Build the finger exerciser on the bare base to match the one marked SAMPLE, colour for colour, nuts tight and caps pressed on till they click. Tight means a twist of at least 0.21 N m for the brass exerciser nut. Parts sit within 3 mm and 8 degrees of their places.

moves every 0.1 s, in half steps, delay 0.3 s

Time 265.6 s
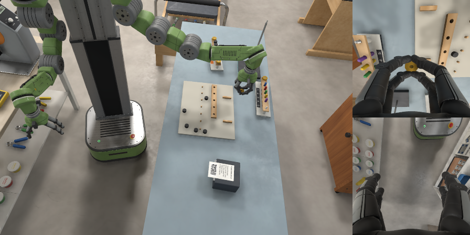C555 R357773416500600500598500518126t518426647i518574647m482574647r482426647e358732490 L603756477500600500401500515000t520506645i518493644m482496644r482505644e530704499

B517525500
B525537500
L512510495 B530544501
B532547501
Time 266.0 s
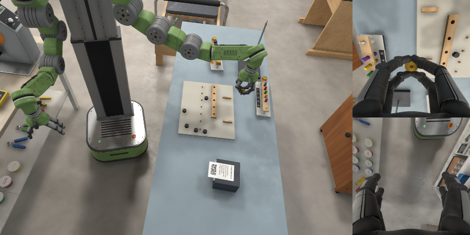C555 R360772415501600500598499518126t518426647i518574647m482574647r482426647e360732489 L605755475501600499401501515000t520506645i518493644m482496644r482505644e532704498

B531545501
B526538500
B518527500
B509514500
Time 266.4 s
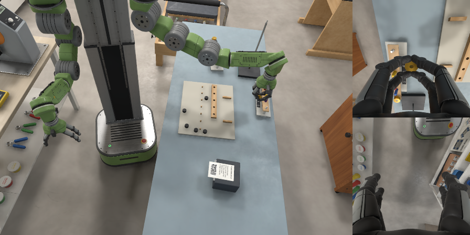C555 R383773405500600500598500518126t518426647i518574647m482574647r482426647e380732480 L628757466500600500401500515000t520506645i518493644m482496644r482505644e552704490

hold
hold
hold
hold
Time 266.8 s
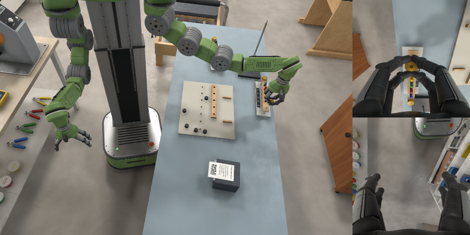C555 R393772401500600500598500518126t518426647i518574647m482574647r482426647e393732475 L639756461500600500401500515000t520506645i518493644m482496644r482505644e565705484

hold
hold
hold
hold
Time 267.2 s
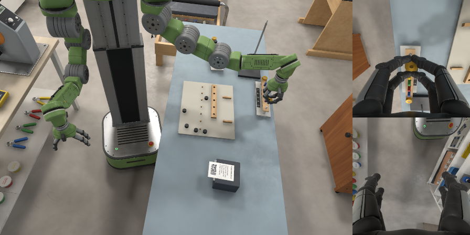C555 R392773401500600500598500518126t518426647i518574647m482574647r482426647e393732475 L638756462500600500401500515000t520506645i518493644m482496644r482505644e565704484

hold
L495498502
L497516498
L497532494
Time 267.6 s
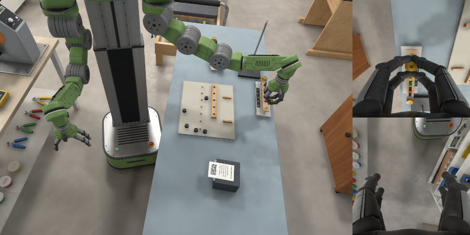C555 R393772401500600500598500518126t518426647i518574647m482574647r482426647e393732475 L639756461500600500401500515000t520506645i518493644m482496644r482505644e565705484

L498524496
hold
hold
hold
